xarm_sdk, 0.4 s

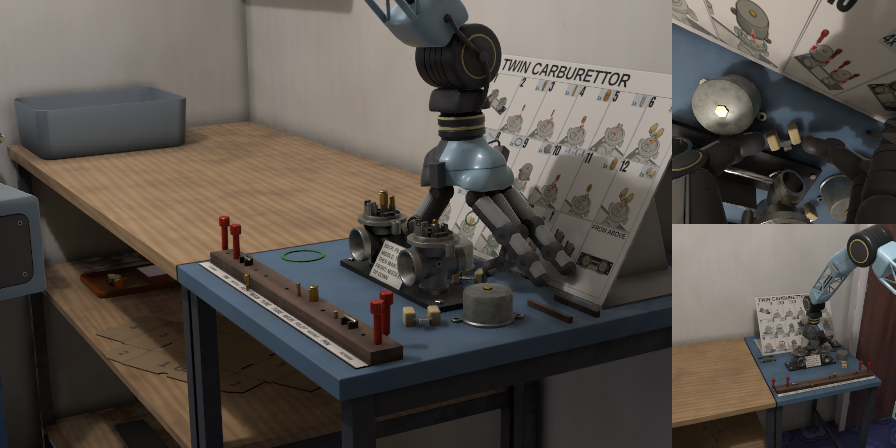R 818 49 817, 1 -7 -100, 18 -98 7, 44, tips 0 -35 158, 30 125 157, 0 32 160, -30 124 157. Base. Camera -172 -953 1232, 59 77 -24, 79 -62 -3
arm.set_servo_cartesian([818.3, 49.3, 817.3, 176.1, 0.1, 10.6])
arm.set_gripper_position(246)
arm.move_thumb(0.0, -34.9, 158.0)
arm.move_index(30.3, 124.7, 157.1)
arm.move_middle(0.0, 32.5, 160.2)
arm.move_ring(-30.3, 124.2, 157.2)
base.move(0.0, 0.0, 0.0)

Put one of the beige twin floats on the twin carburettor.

arm.set_gripper_position(194)
arm.move_thumb(0.0, -31.5, 158.2)
arm.move_index(30.3, 123.8, 157.6)
arm.move_middle(0.0, 24.9, 160.2)
arm.move_ring(-30.3, 125.2, 157.3)
base.move(-0.1, 0.0, 0.0)
